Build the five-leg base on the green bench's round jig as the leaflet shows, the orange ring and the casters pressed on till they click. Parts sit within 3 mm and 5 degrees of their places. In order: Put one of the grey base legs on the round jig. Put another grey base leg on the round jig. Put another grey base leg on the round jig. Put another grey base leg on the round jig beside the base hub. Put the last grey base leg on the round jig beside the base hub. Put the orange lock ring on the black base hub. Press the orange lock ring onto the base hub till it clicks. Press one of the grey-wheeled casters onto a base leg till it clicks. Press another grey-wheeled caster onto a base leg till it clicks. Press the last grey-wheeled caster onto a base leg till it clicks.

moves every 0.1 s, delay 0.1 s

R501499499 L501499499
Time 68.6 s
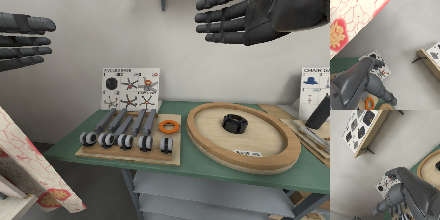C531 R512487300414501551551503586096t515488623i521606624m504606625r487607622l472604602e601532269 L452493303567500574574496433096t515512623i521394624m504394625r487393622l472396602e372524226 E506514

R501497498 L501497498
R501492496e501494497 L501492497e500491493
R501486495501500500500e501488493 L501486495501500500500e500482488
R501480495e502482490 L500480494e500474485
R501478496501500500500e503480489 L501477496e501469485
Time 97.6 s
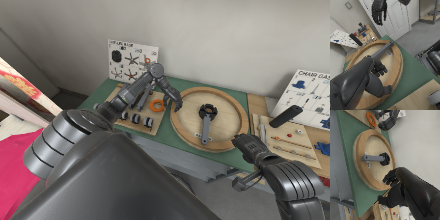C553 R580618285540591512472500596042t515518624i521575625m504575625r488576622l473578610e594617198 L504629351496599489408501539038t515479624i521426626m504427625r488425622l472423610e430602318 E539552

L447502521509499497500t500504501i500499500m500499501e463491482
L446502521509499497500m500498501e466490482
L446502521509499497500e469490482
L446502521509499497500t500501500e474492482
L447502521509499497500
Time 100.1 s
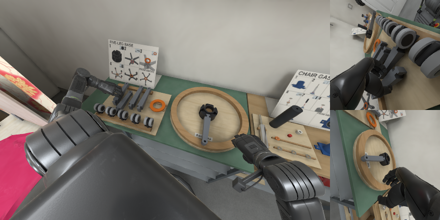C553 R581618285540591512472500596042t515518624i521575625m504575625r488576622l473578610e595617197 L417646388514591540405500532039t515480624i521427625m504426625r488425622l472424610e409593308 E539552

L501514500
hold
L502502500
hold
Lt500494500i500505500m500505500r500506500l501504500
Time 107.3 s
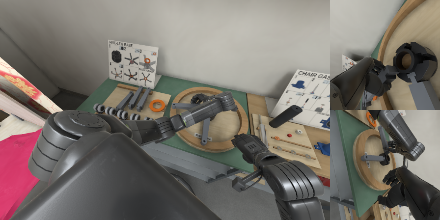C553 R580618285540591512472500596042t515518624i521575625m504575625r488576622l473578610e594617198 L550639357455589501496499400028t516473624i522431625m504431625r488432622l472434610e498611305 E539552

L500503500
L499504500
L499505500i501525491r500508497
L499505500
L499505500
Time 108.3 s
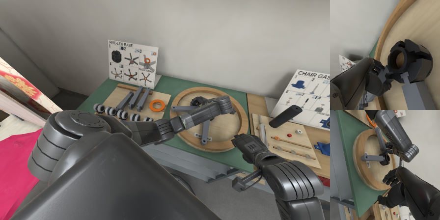C553 R580618285540591512472500596042t515518624i521575625m504575625r488576622l473578610e594617198 L550645358455589502495500400028t515473624i520431625m504431625r488433622l472434610e497612303 E539552

L499497500
L499495500
hold
hold
hold
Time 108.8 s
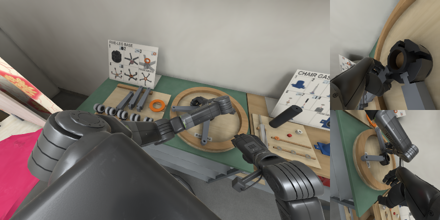C553 R580618285540591512472500596042t515518624i521575625m504575625r488576622l473578610e594617198 L550645357455589502495499400028t515473624i520431625m504431625r488433622l472434610e497611303 E539552

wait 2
L499498500499501500500
L499499501498502500500
L499501501r501507498
L499503500
L499504499
L499504499
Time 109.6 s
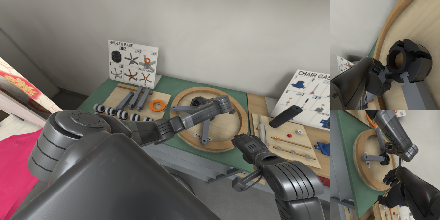C553 R580618285540591512472500596042t515518624i521575625m504575625r488576622l473578610e594617198 L550646358455589501494498400028t515473624i520431625m504431625r488433622l472434610e497612304 E539552

L499504500
L499503500
L499503500
L499503500
L499502500
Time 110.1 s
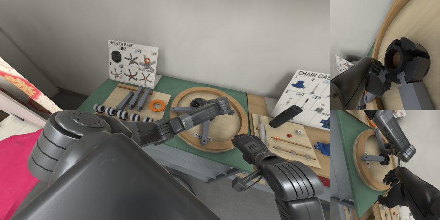C553 R580618285540591512472500596042t515518624i521575625m504575625r488576622l473578610e594617198 L550648358455589501494498400028t515473624i520431625m504431625r488433622l472434610e497612303 E539552

hold
hold
Lt501460482i500524492r500506498
L499500500500501500500t500479494i500512497m501506498r500503499
L499501500t500501500i500500501m500500501r501500500
L499501499i500499500m500499500r500499500l500499500
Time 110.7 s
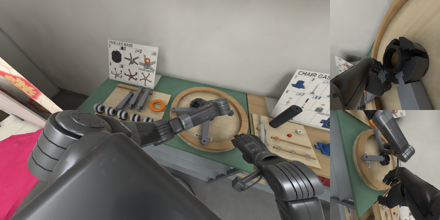C553 R580618285540591512472500596042t515518624i521575625m504575625r488576622l473578610e594617198 L550649358455589501493498400029t515475624i520430625m504431625r488432622l472434610e497612303 E539552

Lt500501500i500498500m500498500r500498500l500498500
Lt500501499i500498499m500498499r500497500l500497500
Lt500502500i500497500m500497500r500496500l500496500
L500498500t500510500i500491500m500491500r500492500l500487500
L500493500t500510500i501490500m500491500r499491500l500487500
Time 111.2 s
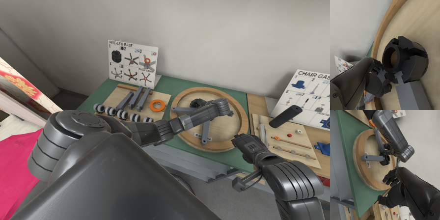C553 R580618285540591512472500596042t515518624i521575625m504575625r488576622l473578610e594617198 L550649358455589501493498400039t515479624i520425625m504426625r488427622l472428610e497612303 E539552

L499479500i501494500m500494500
L499464500t500503500i501500500m500499500
L497452501500499499500
L491449502500498498500
L473462505500493495500t500499500
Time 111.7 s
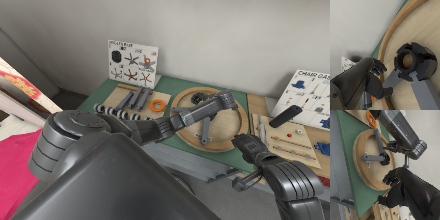C553 R580618285540591512472500596042t515518624i521575625m504575625r488576622l473578610e594617198 L548629358457590501495498400051t515486624i521420625m504421625r488420622l472418610e498610306 E539552

L455479508500488492500e478512500
L444493511500485490500e473519490
L441498511500484489500e471519488
L442501511501484490500e468517490
L442502511502484490500t500497500i500503500m500503500r500503500l500501500
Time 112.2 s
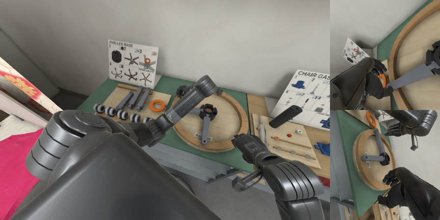C553 R580618285540591512472500596042t515518624i521575625m504575625r488576622l473578610e594617198 L524627363474596493518497402051t515486624i521420625m504421625r488420622l472418610e484618303 E539552

L443503511503485490500t500495500i500505500m500505500r500505500l500503500
L442503510504484490500i500505500
L443502510504484491500t500490499i500505500l500504500
L443502510505484491500t500499500i500501500l500500499
L444503510505485491500t500493499i500504499m500502499l500501500
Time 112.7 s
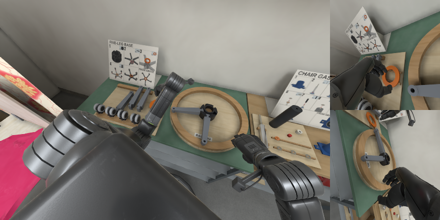C553 R580618285540591512472500596042t515518624i521575625m504575625r488576622l473578610e594617198 L495628368494600495544498410036t515477624i521427625m504426625r488425622l472423609e468623297 E539552

L443503509506484491500t500503501i500499500m501500500
L443503509506484491500l500501500e474505486
L444503509507484492500m500499501e476504486
L444503509507484492500t500502500e479503486
L444504509508485492500e483503486
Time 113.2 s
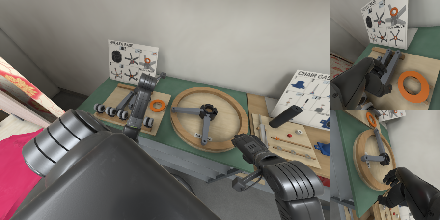C553 R580618285540591512472500596042t515518624i521575625m504575625r488576622l473578610e594617198 L467631373510599506567498426040t515480625i521426625m504426626r488425622l472423609e456626290 E539552

L445505509508485493500e485503486
L445507508509484494500e487502487
L447508508509484494500
L449510508509485494500
L457510507507488496500
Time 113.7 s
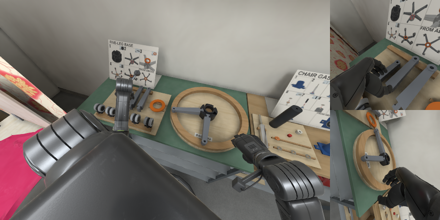C553 R580618285540591512472500596042t515518624i521575625m504575625r488576622l473578610e594617198 L437635379519595527585498448040t515481624i521426625m504426626r488425622l472423609e450627284 E539552

L467508505505492498500
L482504503503495500500
L494501501
hold
hold
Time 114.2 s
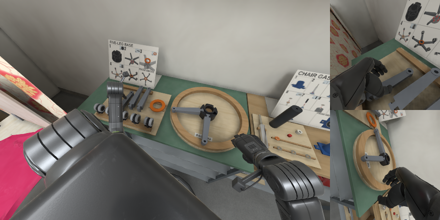C553 R580618285540591512472500596042t515518624i521575625m504575625r488576622l473578610e594617198 L430637380518593531588499453040t515481624i521426625m504426626r488425622l472423609e449627282 E539552

hold
hold
L503499500
hold
L503499500
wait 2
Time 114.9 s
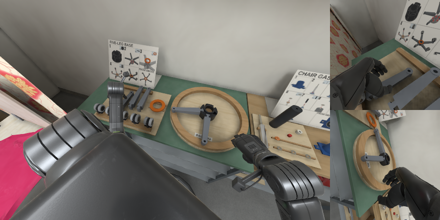C553 R580618285540591512472500596042t515518624i521575625m504575625r488576622l473578610e594617198 L431637380518593531588499453040t515481624i521426625m504426626r488425622l472423609e449627282 E539552

hold
L500514500e493500493
L500530500e485500486
L499536499499500499500e488500485
L500530499e496501489
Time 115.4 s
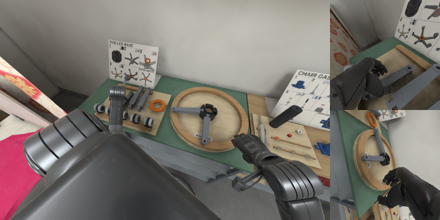C553 R580618285540591512472500596042t515518624i521575625m504575625r488576622l473578610e595617198 L430648380518594530588498453040t515481624i521426625m504426626r488425622l472423609e446627278 E539552

L501518500
hold
L501499500
Lt500497500i500503500m500504500r500503500l500503500
Lt500491500i500508500m500509500r500509500l500509500
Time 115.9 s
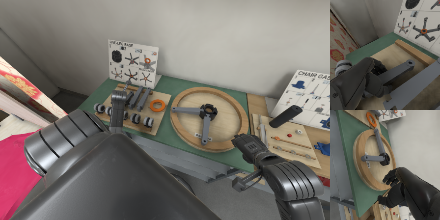C553 R580618285540591512472500596042t515518624i521575625m504575625r488576622l473578610e594617198 L430651380518593530588498453039t515480624i521426625m504426626r488425622l472423609e446627277 E539552

Lt500488500i500512500m500513500r500512500l500512500
Lt500494500i500506500m500505500r500507500l500507500
Lt501488496i500505498m500502498r500503500l500503500
Lt503470488i500513495m500505496r500504499
Lt505456479i499521492m501510495r500506498
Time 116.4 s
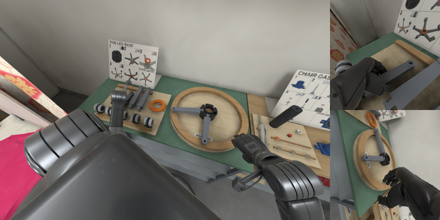C553 R580618285540591512472500596042t515518624i521575625m504575625r488576622l473578610e594617198 L430651380518594530588498453026t516473624i521432625m504433625r487435622l472434609e446627277 E539552

Lt504459480i499523491m501512495r501507498
Lt504459480i499526491m501514495r501508497l501502500
hold
hold
Lt502460480r501506498l500501500
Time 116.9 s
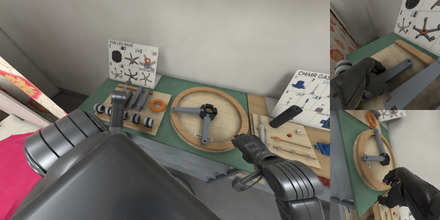C553 R580618285540591512472500596042t515518624i521575625m504575625r488576622l473578610e594617198 L430651380518593530588498453025t518472624i520431625m504433625r487436621l473436609e446627277 E539552

hold
hold
L500498500
hold
hold
Lt501460480i501526490r500506498
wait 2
L501496501
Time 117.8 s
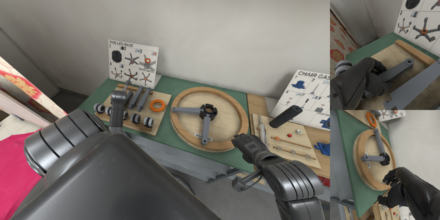C553 R580618285540591512472500596042t515518624i521575625m504575625r488576622l473578610e594617198 L430651380518593530588498453025t517472624i522432625m504433625r487435622l473436609e446627277 E539552

L502494503
L503494506
L504496508
L505497510
L505494509t500459480i498525491
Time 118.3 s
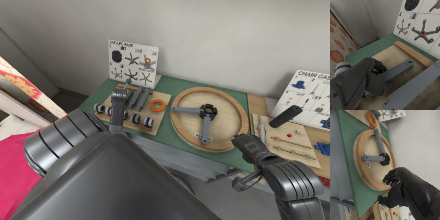C553 R580618285540591512472500596042t515518624i521575625m504575625r488576622l473578610e594617198 L431649383518593530588498453025t517472624i522432625m504433625r487435622l473436609e446627281 E539552

L503480505
L501463502
L501449500r501507498l500503499
L502444499e492492523
L508446497500503500500
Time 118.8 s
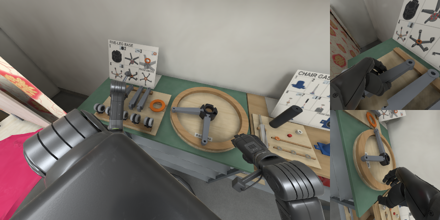C553 R580618285540591512472500596042t515518624i521575625m504575625r488576622l473578610e595617198 L432634385518593531588498453025t516472624i522432625m504433625r488435622l472437609e445625289 E539552

L518452495500506500500l501501500
L534468491501511500500
L547483487501515500500
L554494484500517500500e508505490
L555498484501518499500e508505489
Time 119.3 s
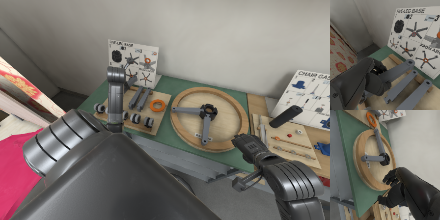C553 R580618285540591512472500596042t515518624i521575625m504575625r488576622l473578610e594617198 L450617380524593527577499436025t516472624i522432625m504433625r488435622l473436609e447624292 E539552

L555500484501518499500e509505489
L556501484501519499500e511505491
L556500485500519499500e511504493
L555500485500518499500e511503495
L555500485501518499500e512503496
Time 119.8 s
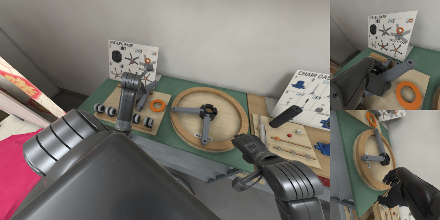C553 R580618285540591512472500596042t515518624i521575625m504575625r488576622l473578610e594617198 L478618372532593519553499415025t516472624i522432625m504433625r488435622l473436609e452626288 E539552

L555500484501518498500l502502500e513503497
L555500485500518498500e511501501
L555500485500518499500e504498506
L555501485500518499500e501497510
L554501485500518499500e507498509
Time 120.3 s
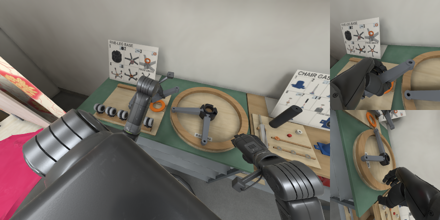C553 R580618285540591512472500596042t515518624i521575625m504575625r488576622l473578610e594617198 L503619364538592510527499404025t516472624i522432625m504433625r488435622l474436609e456626289 E539552

L555500485500518498500e515499508
L556500485501518498500e517498509
L556500485500518498500e510495517
L555500485500518499500e512494518
L554501485500517499500e518494515
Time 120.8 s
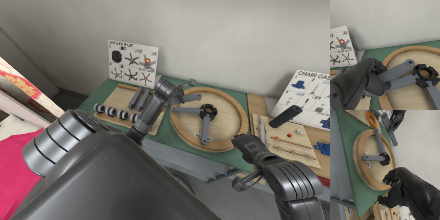C553 R580618285540591512472500596042t515518624i521575625m504575625r488576622l473578610e594617198 L532620357541591497495499400025t516472624i522432625m504433625r488435622l474436609e462624296 E539552

L555500485500517498500e519492517
L555500485500518498500e517489521
L554500486500518498500e520488520
L555500486500518498500e521485523
L555500485499518499500e524484522
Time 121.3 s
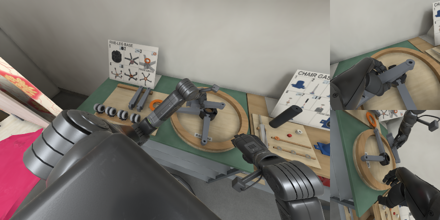C553 R580618285540591512472500596042t515518624i521575625m504575625r488576622l473578610e594617198 L563621348540590483461500408025t516472624i522432625m504433625r488435622l474436609e473619306 E539552

L554501485499517499500e524480523
L555503485500517498500e524478524
L553508486500517498500e524477522
L549515487499517498500e524477518
L533521492499513499500e516485509
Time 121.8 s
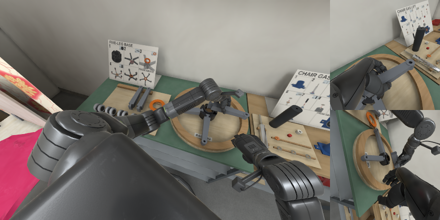C553 R580618285540591512472500596042t515518624i521575625m504575625r488576622l473578610e594617198 L588624340534590472437499422025t516472624i522432625m504433625r488435622l474436609e486608317 E539552

L518523497500508499500e508495501
L506516498
hold
Lt500460480i498526490m500513495l500502499
hold
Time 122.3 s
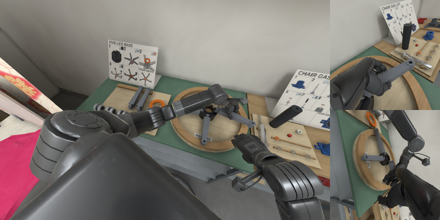C553 R580618285540591512472500596042t515518624i521575625m504575625r488576622l473578610e594617198 L595632338532589468429500429025t516472624i522432625m504433625r488435622l474436609e488607317 E539552

hold
hold
hold
L498499500
hold
hold
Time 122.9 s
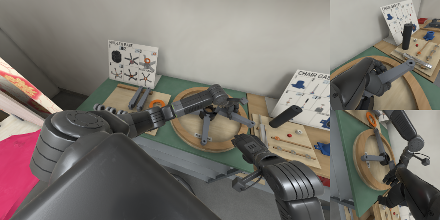C553 R580618285540591512472500596042t515518624i521575625m504575625r488576622l473578610e594617198 L595632339532589468429500429025t515472624i522432625m504433625r488435622l473436609e487607317 E539552

hold
hold
L499499499500500498500
L499501499
L498503500500500498500
L499504500
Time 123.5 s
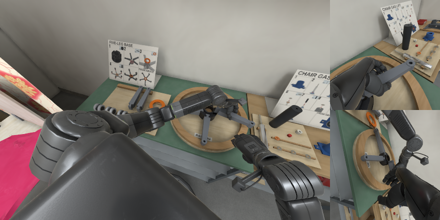C553 R580618285540591512472500596042t515518624i521575625m504575625r488576622l473578610e594617198 L595633339534589468429501429025t515473624i522432625m504433625r488435622l473436609e487608316 E539552

L499505500
L499505499
L499504499
L499504499r501508497l502502500
L499503500
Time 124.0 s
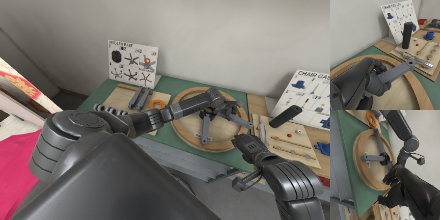C553 R580618285540591512472500596042t515518624i521575625m504575625r488576622l473578610e594617198 L595636338534588468429501429025t515473624i522432625m504433625r488435622l473436609e486608315 E539552

L499503500
L499503500
L499504499
L499504499
L499504499
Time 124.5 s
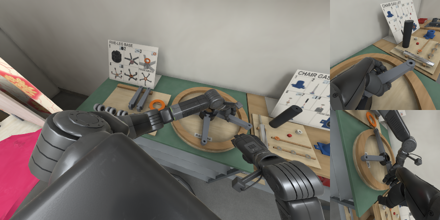C553 R580618285540591512472500596042t515518624i521575625m504575625r488576622l473578610e594617198 L595639338534588468429501429025t515473624i522433625m504433625r488435621l474436609e486609315 E539552

L499505500
L499505500
L499505500
L499504499
L499504499t502459480r500507498
